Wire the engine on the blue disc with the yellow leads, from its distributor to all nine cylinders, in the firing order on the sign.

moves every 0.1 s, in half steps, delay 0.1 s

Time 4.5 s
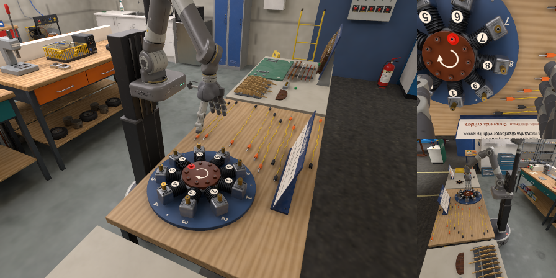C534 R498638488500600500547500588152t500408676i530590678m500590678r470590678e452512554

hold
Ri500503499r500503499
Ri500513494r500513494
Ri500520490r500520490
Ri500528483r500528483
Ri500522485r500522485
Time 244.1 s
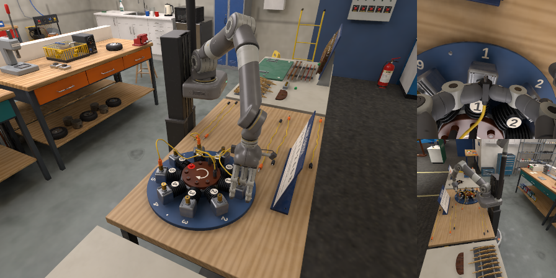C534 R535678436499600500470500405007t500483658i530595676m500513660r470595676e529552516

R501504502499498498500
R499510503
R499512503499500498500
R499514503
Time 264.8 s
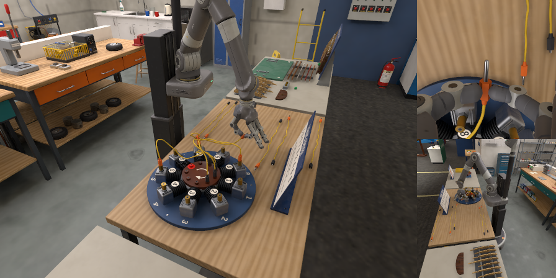C534 R540670507502600498578497437007t500482658i530606671m500513660r470611668e496522549

R478420429501514502500
R477426425501516502500i500503498r500496502
R478432419500516500500r500496502
R477436418500516500500r500496502
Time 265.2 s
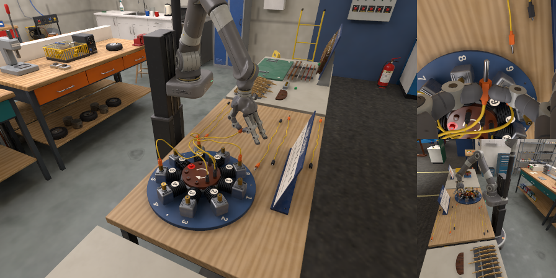C534 R535654490502600498570497429007t500482658i530604673m500513660r470604672e489519551

R476440413501518502500r500495502
R475448409501520502500
R474464405501522502500r500495502
R473478399501522502500r500495502
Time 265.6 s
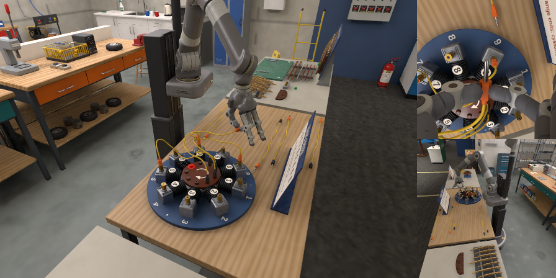C534 R529642470501600499559499419007t500482658i530604673m500513660r470599674e488522545

R471498397500522500500e501540440
R473516399498522501500e501548434
R472534404498520501500
R474546407500520500500
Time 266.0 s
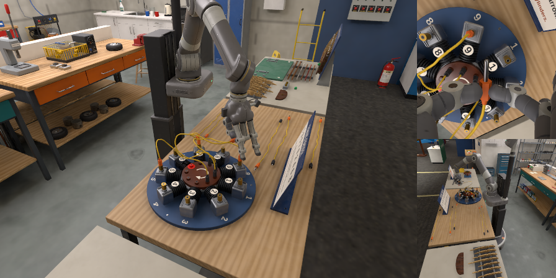C534 R523645448500600500544500410007t500482658i530604673m500513660r470595676e489533531

R476558413500518500500
R477564418498518501500
R477568422497518500500
R480570425497516500500
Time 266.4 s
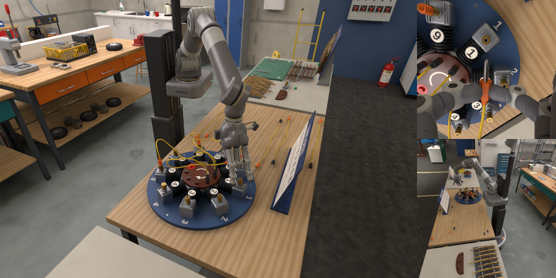C534 R518658430499600501531501405007t500482658i530604673m500513660r470595676e491550516

R481576434497514500500
R485578446497512500500
R491568464
R497552482497502500500
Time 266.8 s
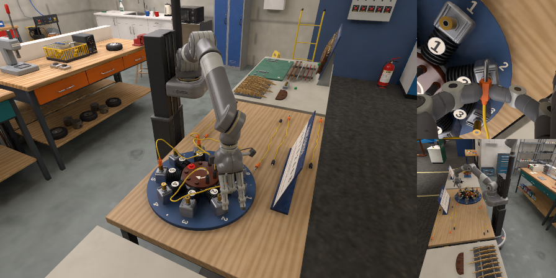C534 R514674417499600501523501403007t500482658i530604673m500513660r470595676e491569506

R498530494
hold
hold
hold
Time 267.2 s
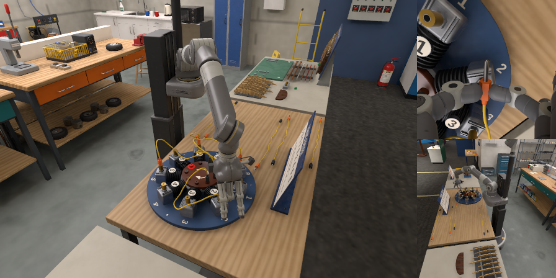C534 R514678417499600500522500403007t500482658i530604673m500513660r470595676e491571505

hold
hold
R501504502
R501510502500502500500
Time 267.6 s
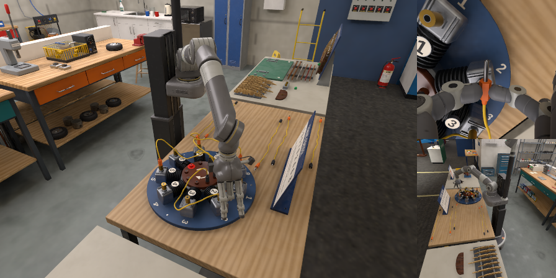C534 R514678417499600500522500403007t500482658i530604673m500513660r470595676e492571505

R500514500
R500514500
R498516501500500497500
R497520500
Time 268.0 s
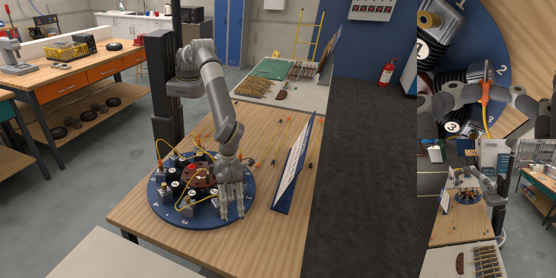C534 R514680417500600500521500402007t500482657i530604673m500513660r470595676e491572505

R497522500
R496524501
R494522502
R493516500
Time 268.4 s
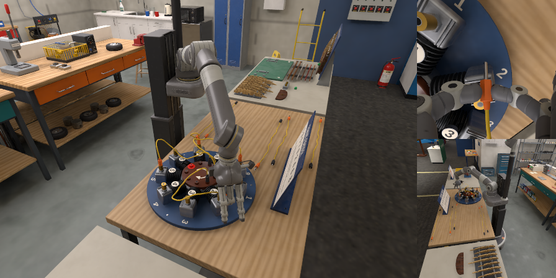C534 R515684417501600500522500402009t500482657i530604673m500515661r470595676e492574504

R492508499
hold
hold
hold
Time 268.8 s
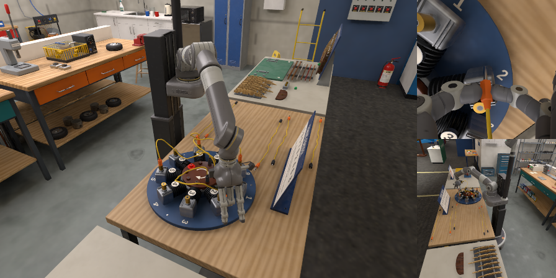C534 R515685417501600500522500402009t500482657i530604673m500515661r470595676e492575504

hold
Rt500512494i500506496m500478486r500504498
Rt500519489i500507495m500467475r500505498
Rt500524485i500505496m500461468r500503499
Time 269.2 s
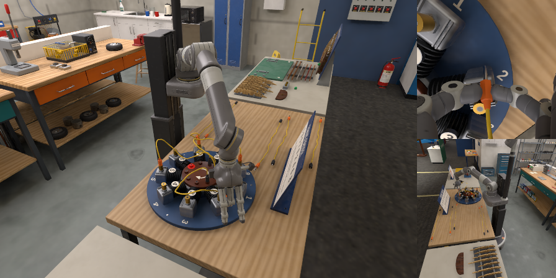C534 R515685417501600500522500402009t500483657i530606671m500515661r470598675e492575504

R496498501i500503498m500461467r500499501
R500490503500500503500r500496502
R500472503497500512500i500503498
R498456504493500520500
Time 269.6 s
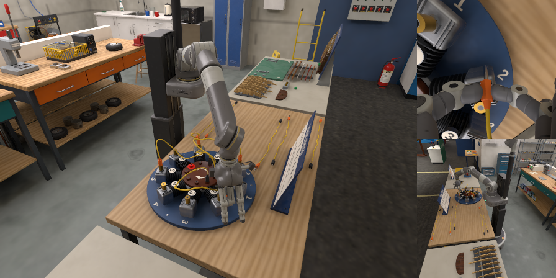C534 R514682417496600499521500402008t500483658i530606671m500515661r470596676e494573505

R500450507492500526500
R495450506493500530500
R488458504490500540500
R484468502487500547500
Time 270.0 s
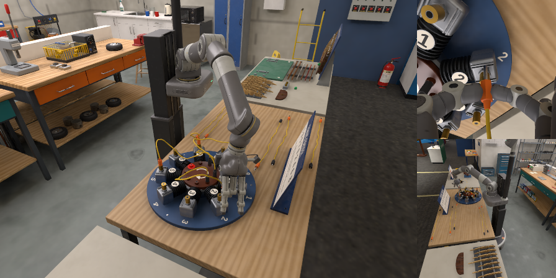C534 R512672418474596492521498402008t500483658i530605672m500515661r470596676e504568511

R486484501486502545500
R489496498488502538500
R490502497493500525500
hold
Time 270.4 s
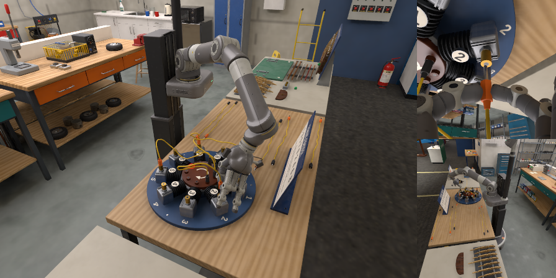C534 R509670417450585485521496402008t500483658i530605672m500515661r470596676e516573515

R498500501
hold
hold
hold
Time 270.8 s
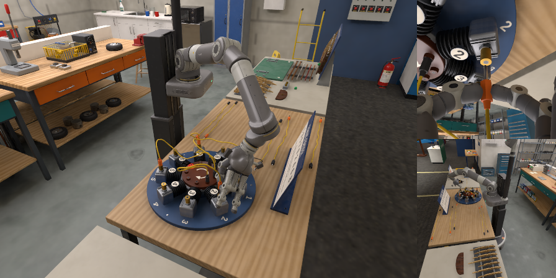C534 R509670417449585485522496402008t500483658i530605672m500515661r470596676e516574515

Rm500461465r500499500
R501504502499500498500
R501510502
R501512502497500500500
R500512500
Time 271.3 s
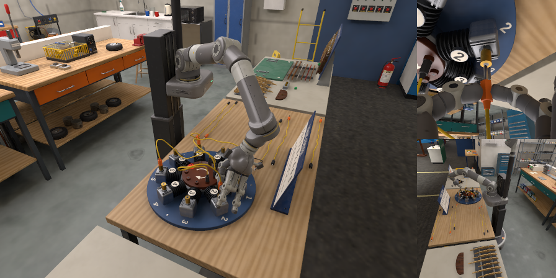C534 R509671418449585485521495402008t500483658i530605672m500515661r470595676e516574515

R500510500499498498500
R500512500
R500510500
R501510502
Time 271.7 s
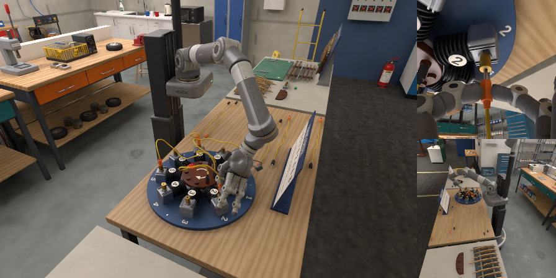C534 R509674417450585483522494403008t500483658i530605672m500515661r470595676e516574515

R500510500
R498514501
R498516501
R500514500
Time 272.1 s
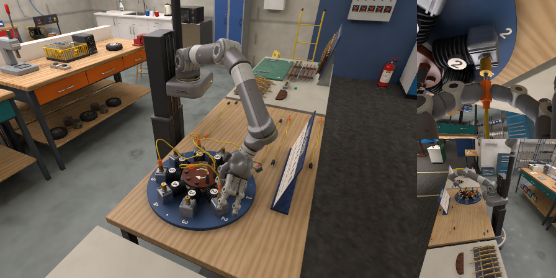C534 R509676417450585483522494403008t500483658i530605672m500514661r470595676e517575514

R500514500
R498518501
R498522501
R498524501
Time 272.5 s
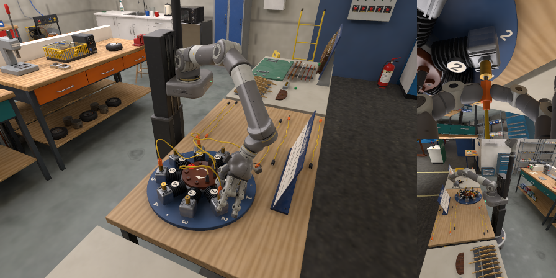C534 R509677417450585483522494403008t500483657i530605672m500514660r470595676e517576514

R498522501
R498520501
R498520501
R498526501
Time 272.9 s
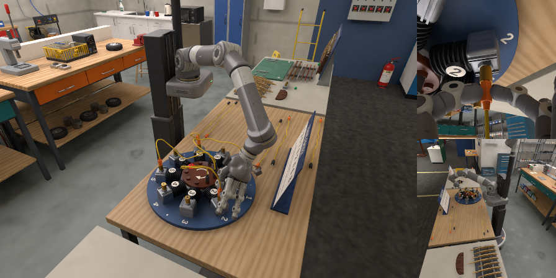C534 R509679417450585483522494403008t500483657i530605672m500514660r470595676e517577514

R500530500t500524484m500462469
R500534500
R500502497
R502502499
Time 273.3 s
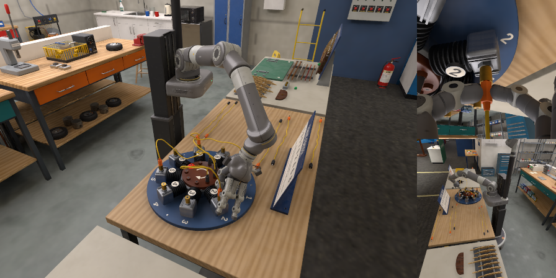C534 R509679417450585483523494403008t500483657i530605672m500515660r470595676e517578514

hold
hold
hold
hold
R500500500
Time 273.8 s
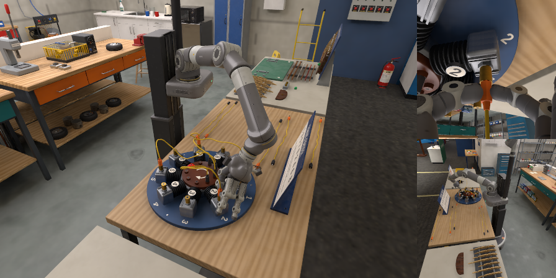C534 R509679417450585484522494403008t500483657i530605672m500514661r470595676e517578514

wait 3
R500500500500500500500t500520487i500502499m500467476
Rt500508496i500501500m500486493
Rt500499500m500500501
Rt500498500m500501500
R500502500t500497500m500503500
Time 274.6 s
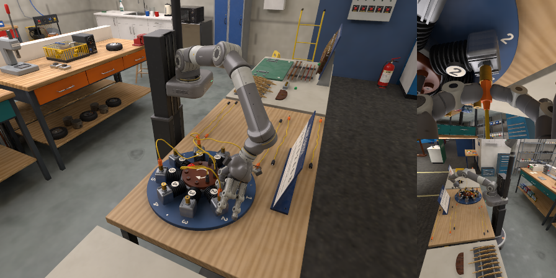C534 R509679417450585484522494403010t500482658i530606672m500515661r470595676e517577514

Rt500496499m500503499
Rt500488501i500509494m500512499r500513493
Rt500481502i500511492m500519499r500520489
Rt500481509i500515488m500524512
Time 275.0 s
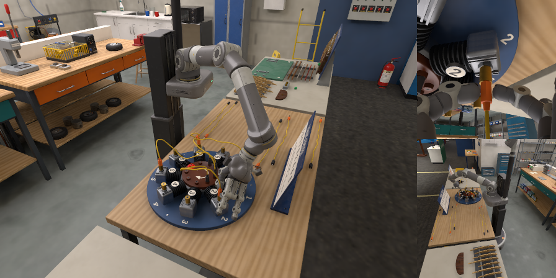C534 R509679417450585484522494403024t500475658i530608670m500523661r470601673e517578514

Rt500482514i500511491m500517514r500514490
Ri500510492m500510512r500512491
Ri500506495
Ri500505496r500506495
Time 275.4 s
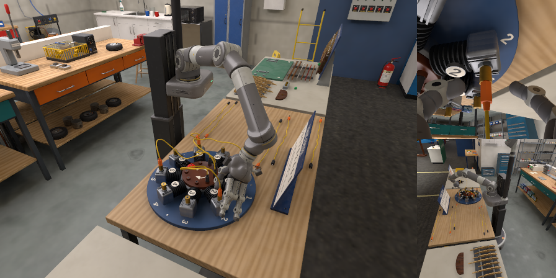C534 R509679417450585484522494403066t500455671i530618663m500544674r470621660e517578514

Rt500500501i500505495
hold
Rt500501499
Ri500503497
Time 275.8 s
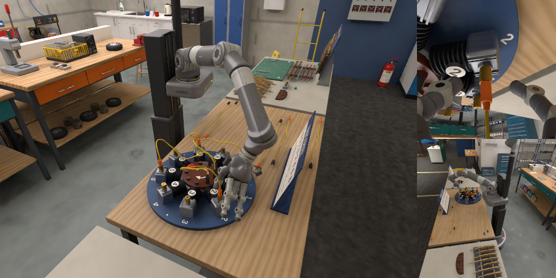C534 R509679417450585484522494403067t500454673i530621661m500544675r470624657e517578514

R506492505i500503497
R514480509i500503497
R527456517515502497500i500503497
R537434523530502493500i500503497
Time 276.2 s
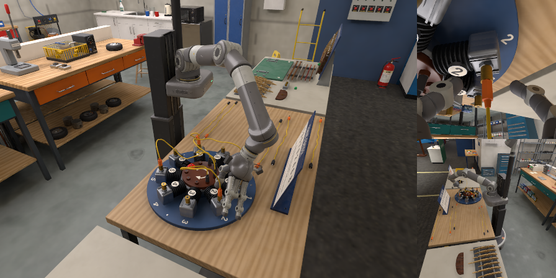C534 R512676419450585485522496403067t500454673i530619662m500544675r470624657e517576514

R521426539536502491500i500506494
R494424566537502490500
R475422588534504490500
R461426596532504489500
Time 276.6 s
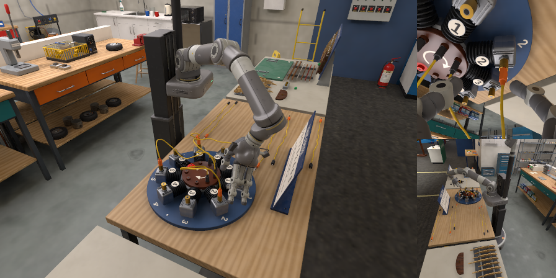C534 R514660430456590508522519404067t500454673i530619662m500544675r470624657e512567515

R456432595530506490500
R454434596528506491500
R457432596527506493500
R458430595527508493500
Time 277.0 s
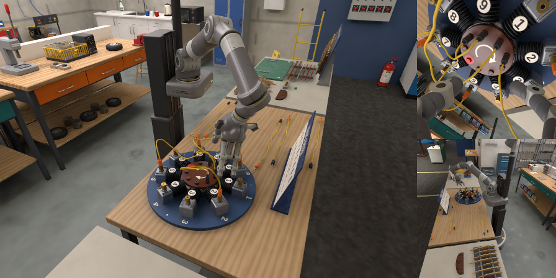C534 R505645452464589527521536409067t500454673i530619662m500544675r470624657e505547524

R465422588524508495500
R475408578519504496500t500501499m500500499
R490396567513502498500t500506492m500491486
R500388557t500511486m500488485
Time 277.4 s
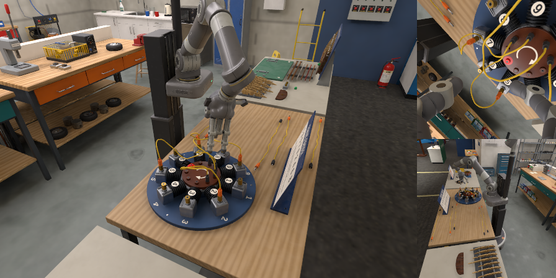C534 R499626470469586541520548414066t500454672i530619662m500544675r470624657e498533535

R512398551t500511487m500489488
R527416550500498500500t500508491m500490495
R546460563498492497500m500494499
R565512579495486496500t500502499m500495500
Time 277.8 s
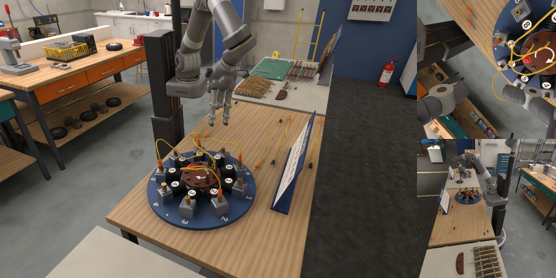C534 R503606481469587540522547414038t500467658i530619662m500529660r470624657e496523548

R574544584494484495500t500502501m500495500
R577554585492486493500t500505502
R573554583492486493500t500503501m500499500
R573554583491486492500t500509497i500504497m500490495r500497503
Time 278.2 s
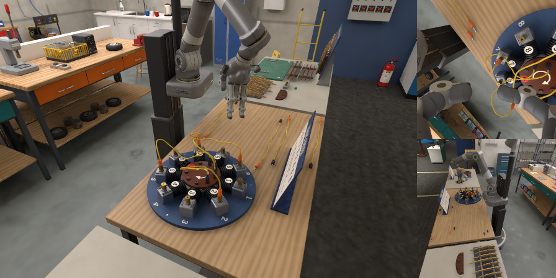C534 R519616500469590531533541415029t500471658i530619662m500523660r470624657e497517560

R576554583490486490500t500503500i500506495m500499500r500501500
R576554583493486490500t500505498i500504497m500490496r500498502
R573554583493484490500t500511495i500498501m500483491r500495504
R573554583493484490500t500500501i500501498m500504502r500501499
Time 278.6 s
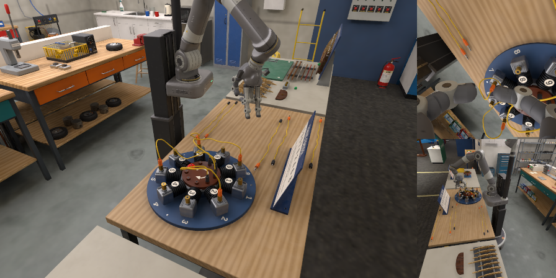C534 R536628518471593522545534417017t500476657i530623659m500516657r470623659e499515568

R573554583492486489500
R573554583493486488500i500504497r500505496
R573554583494484489500i500502499r500505496e523506511
R575554581494484489500r500503498
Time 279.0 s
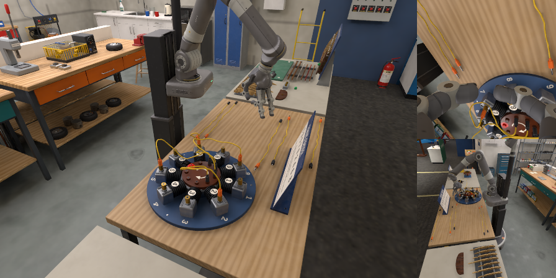C534 R552641536476596514557526422022t500476658i530625656m500521660r470623659e504516572

R575554581493486488500
R573554583495484486500
R573554583496484488500
R574556580496484488500
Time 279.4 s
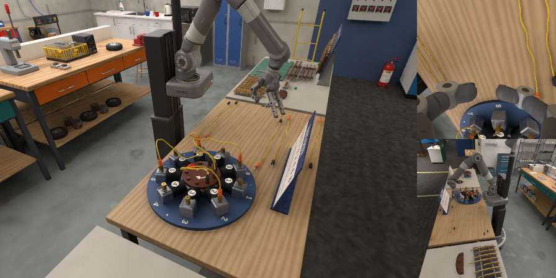C534 R569653555482598507568517429024t500475658i530625657m500522660r470624657e513520575

R575556581495484486500
R575554581495484486500
R575554581496484488500
R574554580498484487500
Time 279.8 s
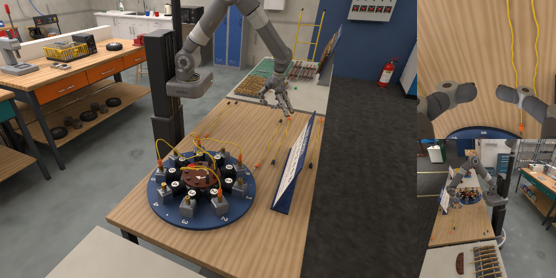C534 R586665573489599502577509437024t500475658i530625657m500522660r470625657e526527580

R575556579498484487500
R574556577498484487500
R569562571498484487500
R565568561499486488500
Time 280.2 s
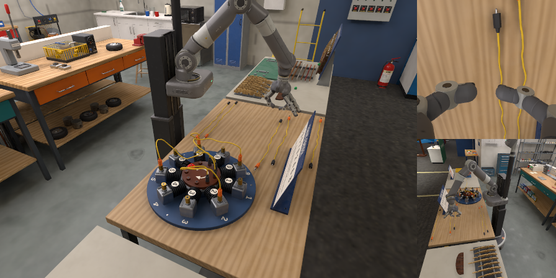C534 R602678591498600499585502447024t500475658i530625657m500522660r470625657e539537588

R555566544498490491500
R539560523
R522540506499498496500
R509516498
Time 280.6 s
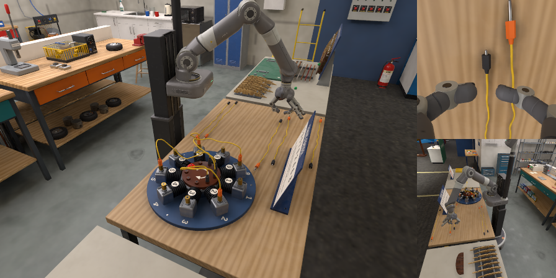C534 R612692600502600498588498452024t500475658i530625657m500522660r470625657e548548592

hold
hold
hold
hold
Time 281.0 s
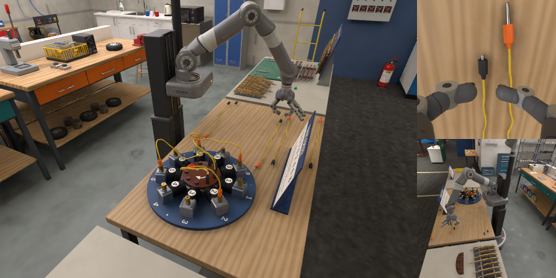C534 R613693600503600498588497452024t500475658i530625657m500522660r470625657e548548592

hold
hold
R500500497
hold
hold
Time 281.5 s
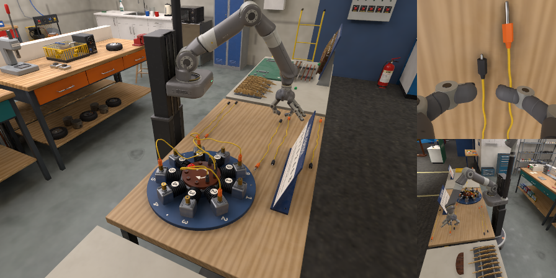C534 R613693599503600498588496452024t500475658i530625657m500522660r470625657e548548592

hold
R499512506500498500500
R501528512500494500500
R505542516500490500500
R505546516500490500500
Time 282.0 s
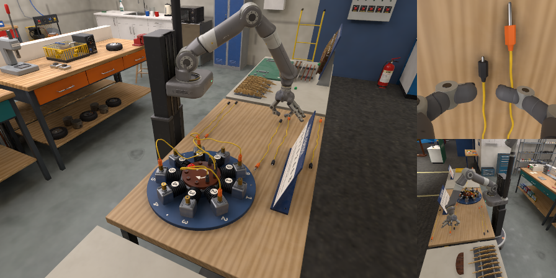C534 R613697601503600498589497455024t500475658i530625657m500522660r470625657e550552593

R501542512500492500500
R500532507
R501520504
R500514500502500499500
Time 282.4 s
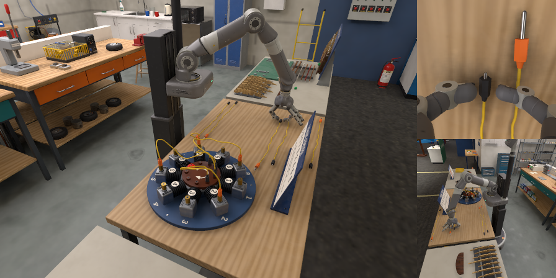C534 R614705604503600498591497459024t500475658i530625657m500522660r470625657e553557594

hold
hold
hold
Rt500505500m500496500
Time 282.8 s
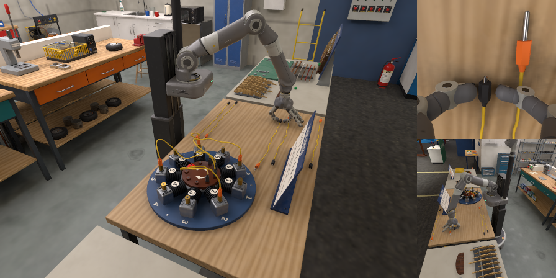C534 R614707603503600499591497459024t500475658i530625657m500522660r470625657e554558594

R500500500t500506500m500495500
Rm500495500
Rt500504500m500495500
Rt500503500m500495500
